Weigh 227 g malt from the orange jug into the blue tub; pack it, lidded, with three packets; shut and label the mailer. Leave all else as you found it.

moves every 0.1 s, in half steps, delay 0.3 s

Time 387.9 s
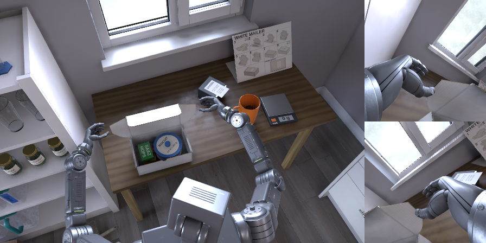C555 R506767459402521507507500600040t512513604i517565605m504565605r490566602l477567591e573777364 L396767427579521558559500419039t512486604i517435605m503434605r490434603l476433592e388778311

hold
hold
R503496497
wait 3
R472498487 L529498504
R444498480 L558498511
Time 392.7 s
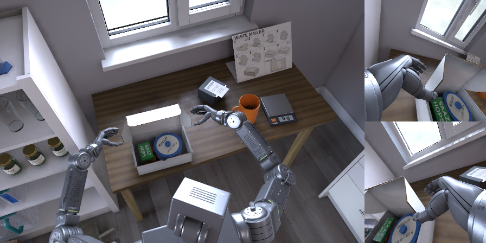C555 R498768445411542481479500598062t512502604i517577605m504577605r490577602l477577591e580768367 L411768419585543531535500406062t512498604i518423606m503424605r490423603l477422590e380768310

hold
hold
hold
hold
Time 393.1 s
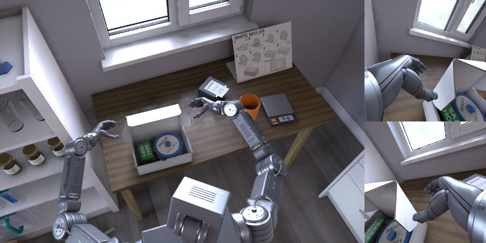C555 R496768452418553479475500597062t512502604i517577605m504577605r490577602l476578591e573763374 L408768426581553526531499405062t512498604i518424605m503424605r490423603l477422590e383764319

hold
R482492491503496497500 L522494501500504504500
R464488484503492492500 L541490503500506509500
R447486476503486492500 L558488506498514510500
R445490472501480493500 L560490505499520507500
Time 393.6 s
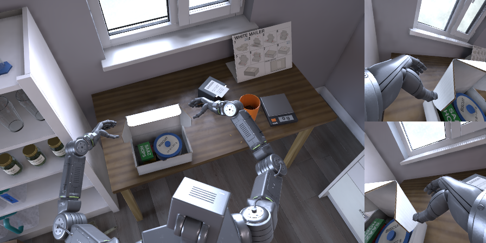C555 R496768452418553479475500597062t512502604i517577605m504577605r490577602l477577591e573763374 L408768426580553526531500405062t512498604i518424605m503424605r490423603l477422590e383764319

R443494472503470497500 L562494506499530503500
R448500469502464499500 L561498503501536502500
R463506458507470501500 L553506482505530502500t501500500
R485516445512480503500 L541516461513520505500
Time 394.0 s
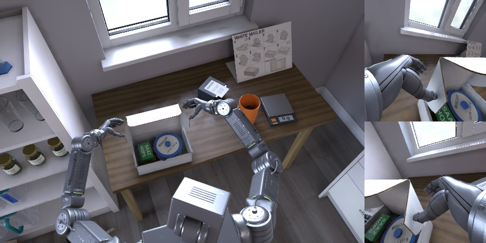C555 R488766448423557473467500594062t512502604i517577605m504577605r490577602l477577591e569762376 L418766428580557519523500403061t512498604i518424605m503424605r490423603l477422590e385763323

R505526436520490506500e544536466 L530526442520510506500t502500500e480534448
R515534433526496508500t501500500 L523534436526504508500
R517542437533498509500 L520542438533502509500
R516548444538500511500 L518550443536500510500
